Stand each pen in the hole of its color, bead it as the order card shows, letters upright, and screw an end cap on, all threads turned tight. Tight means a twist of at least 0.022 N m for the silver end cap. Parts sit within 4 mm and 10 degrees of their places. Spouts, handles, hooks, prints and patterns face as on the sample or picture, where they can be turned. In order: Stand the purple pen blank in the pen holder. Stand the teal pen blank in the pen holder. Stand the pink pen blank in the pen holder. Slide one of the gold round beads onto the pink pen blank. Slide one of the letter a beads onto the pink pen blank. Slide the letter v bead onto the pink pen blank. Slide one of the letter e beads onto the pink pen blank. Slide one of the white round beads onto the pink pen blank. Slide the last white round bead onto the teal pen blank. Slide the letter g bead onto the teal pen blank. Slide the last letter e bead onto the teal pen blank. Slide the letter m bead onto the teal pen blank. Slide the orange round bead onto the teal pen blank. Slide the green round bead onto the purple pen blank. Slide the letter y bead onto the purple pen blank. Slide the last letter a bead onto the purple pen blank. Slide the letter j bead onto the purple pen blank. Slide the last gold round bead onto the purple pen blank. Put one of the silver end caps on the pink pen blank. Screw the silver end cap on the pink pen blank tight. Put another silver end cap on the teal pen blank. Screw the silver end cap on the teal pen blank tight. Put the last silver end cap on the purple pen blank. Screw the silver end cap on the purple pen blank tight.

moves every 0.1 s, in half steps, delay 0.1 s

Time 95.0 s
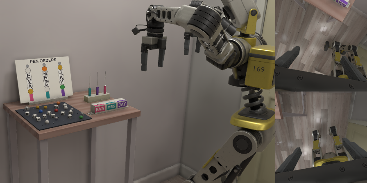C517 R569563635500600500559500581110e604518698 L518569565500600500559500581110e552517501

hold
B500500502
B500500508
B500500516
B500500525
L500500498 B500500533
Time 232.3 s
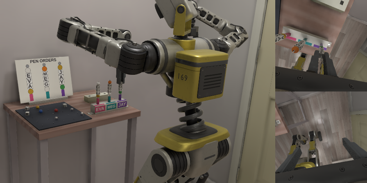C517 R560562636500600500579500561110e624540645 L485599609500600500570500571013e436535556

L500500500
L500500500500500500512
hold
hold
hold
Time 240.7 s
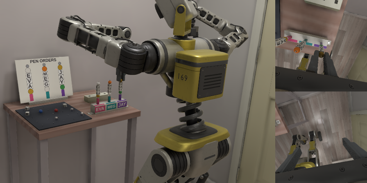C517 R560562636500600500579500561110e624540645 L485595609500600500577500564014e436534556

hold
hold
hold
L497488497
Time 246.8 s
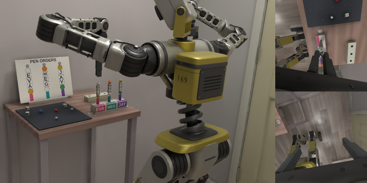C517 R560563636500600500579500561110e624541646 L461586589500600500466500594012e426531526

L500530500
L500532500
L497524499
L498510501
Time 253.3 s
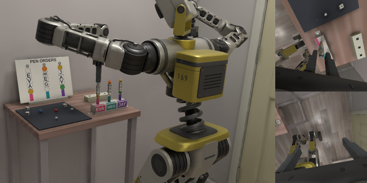C517 R560563636500600500579500561110e624540646 L461592589499600500485500599021e425533527

hold
L500500500500500500488
hold
hold
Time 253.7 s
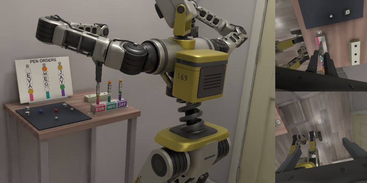C517 R560563636500600500579500561110e624540646 L461592589499600500474500596012e425533527

hold
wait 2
L500500500500544500500
L500500500500588500500e497508499
L500500500500606500500
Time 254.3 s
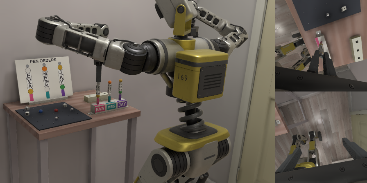C517 R560562636500600500579500561110e624540646 L461592589499600500495500600012e425533527

L500500500500606500500
L500500500500606500500e500504500
L500500500500606500500
L500500500500606500500
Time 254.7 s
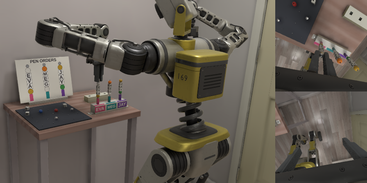C517 R560563636500600500579500561110e624540646 L461592589499600500567500574012e425535527

L500500500500606500500
L500500500500608500500e497508499
L500500500500608500500
L500500500500606500500
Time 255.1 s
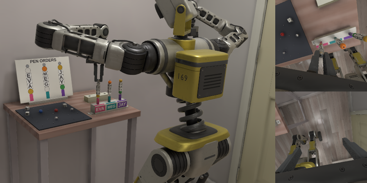C517 R560562636500600500579500561110e624540646 L461592589500600501600500505012e424537527

L500500500498606501500e498508501
L501500502500606500500
L501500502500606500500
L500500500500606500500e501502502
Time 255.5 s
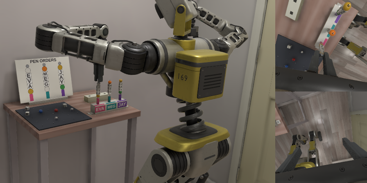C517 R560563636500600500579500561110e624540646 L461592589500600501574500433012e424539527

L500500500500608500500
L500500500500608500500
L500500500500606500500
L500500500500606500500e501502504
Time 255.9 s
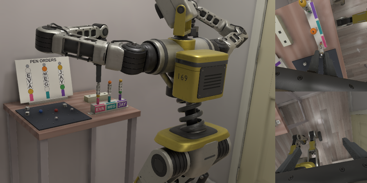C517 R560562636500600500579500561110e624540646 L461592589501600500505500400012e424541527

L500500500500606500500
L500500500500606500500
L500500500500606500500
L500500500500608500500e501502502
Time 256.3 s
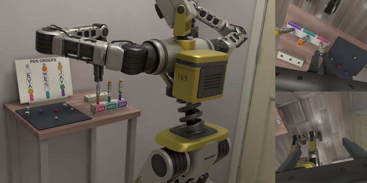C517 R560562636500600500579500561110e624540646 L461592589500600499433500426012e424542528

L500500500502608499500
L500500500502606499500
L500500500500598500510
L500500500500564500509
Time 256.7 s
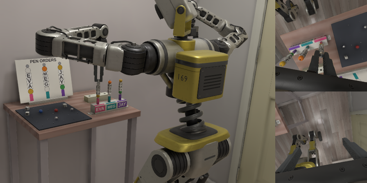C517 R560562636500600500579500561110e624540646 L461592589500600500400500494013e423543528

hold
hold
L500500500500492500500
L500500500500456500500e499492498
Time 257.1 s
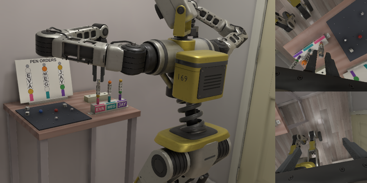C517 R560562636500600500579500561110e624540646 L461592589500600500401500513021e423544528

L500500500500418500500
L500500500500398500500
L500500500500394500500e501490497
L500498500500394500500
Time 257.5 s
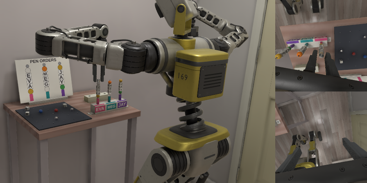C517 R560563636500600500579500561110e624540645 L461592589501600500411500455021e423543528

L500500500500394500500
L500500500500394500500
L500500500500394500500
L500500500500394500500e502488499
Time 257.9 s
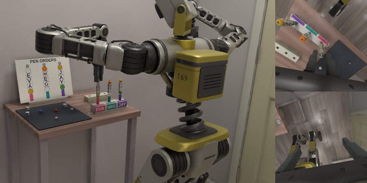C517 R560562636500600500579500561110e624540646 L461592589500600500468500405021e423542527

L500500500500394500500
L500500500500394500500
L500500500500394500500
L500500500500394500500e502488499
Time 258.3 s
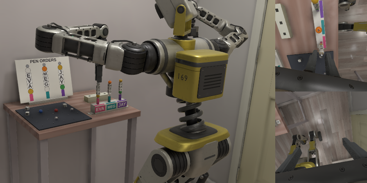C517 R560563636500600500579500561110e624540646 L461592589500600500544500410021e424540527

L500500500500394500500
L500500500500394500500
L500500500499394498500
L500500500500394500500e501488497
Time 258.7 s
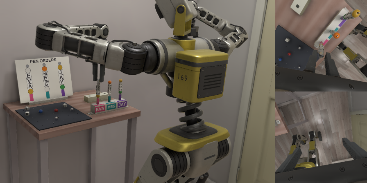C517 R560562636500600500579500561110e624540646 L461592589500600500597500477021e424538527

L500500500500394500500
L500500500500394500500
L500500500500394500500
L500500500500394500500e501488497
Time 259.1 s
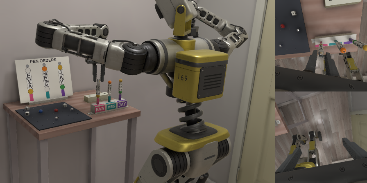C517 R560562636500600500579500561110e624540646 L461592589500600500590500543021e424537527

L500500500500394500500
L500500500500394500500
L500500500500394500500
L500500500500394500500e504484499
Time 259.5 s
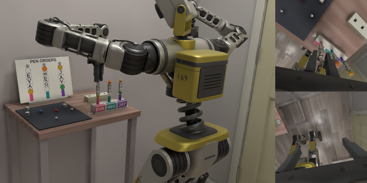C517 R560562636500600500579500561110e624540646 L461592589500600500533500594021e425535527

L500500500500400500500
L500498500500436500500
hold
hold
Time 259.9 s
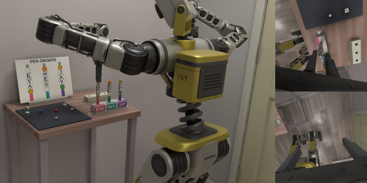C517 R560563636500600500579500561110e624540646 L461592589500600499477501597021e425533527

L500500500501500502488
hold
hold
hold
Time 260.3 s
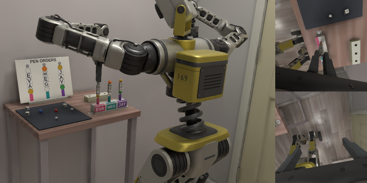C517 R560562636500600500579500561110e624540646 L461592589499600500476500597012e425532527

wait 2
L500500500500544500500
L500500500500588500500
L500500500499604498500
L500500500499606498500e497508499
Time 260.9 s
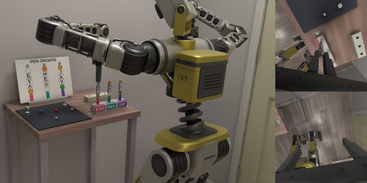C517 R560562636500600500579500561110e624540646 L461592589499600500507500600012e425534527

L500500500500606500500
L500500500500606500500
L500500500500606500500e497508499
L500500500500606500500
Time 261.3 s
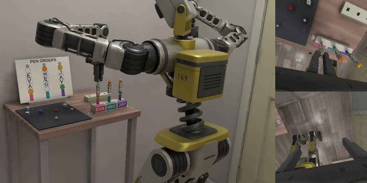C517 R560562636500600500579500561110e624540646 L461592589500600500575500566012e424536527

L500500500500606500500
L500500500500606500500e501504502
L500500500500606500500
L500500500500606500500
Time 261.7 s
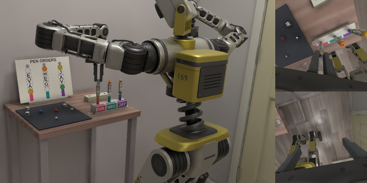C517 R560563636500600500579500561110e624540646 L461592589500600500600500494012e424537527

L500500500500606500500
L500500500500606500500e497508499
L500500500500606500500
L500500500500606500500
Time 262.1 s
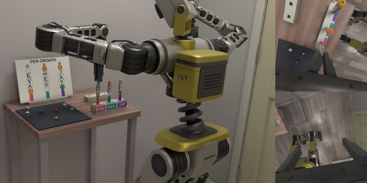C517 R560562636500600500579500561110e624540646 L461592589500600500566500425012e424539527

L500500500500606500500e501502502
L500500500500606500500
L500500500500606500500
L500500500500606500500
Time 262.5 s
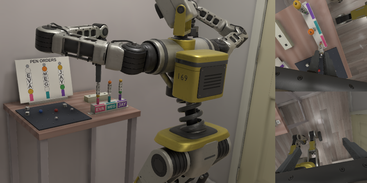C517 R560563636500600500579500561110e624540646 L461592589500600500495500400012e424541527

L500500500500606500500e501502504
L500500500500606500500
L500500500500606500500
L500500500500606500500
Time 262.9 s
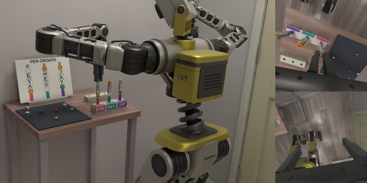C517 R560563636500600500579500561110e624540646 L461592589500600500426500433012e424542528

L500500500500606500500e501502502
L500500500500598500509
L500500500500562500500
L500500500500524500500
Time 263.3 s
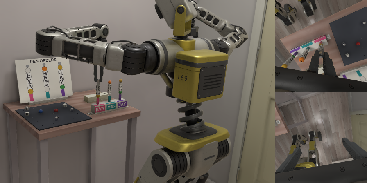C517 R560563636500600500579500561110e624540646 L461592589500600499400500502013e423543528

hold
L500500500500492500500
L500500500500456500500
L500500500500418500500
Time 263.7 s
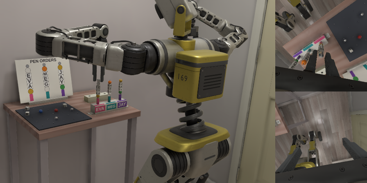C517 R560562636500600500579500561110e624540646 L461592589500600500401500511021e423544528

L500500500500398500500e499494498
L500500500500394500500
L500500500500394500500e501488497
L500502500500394500500
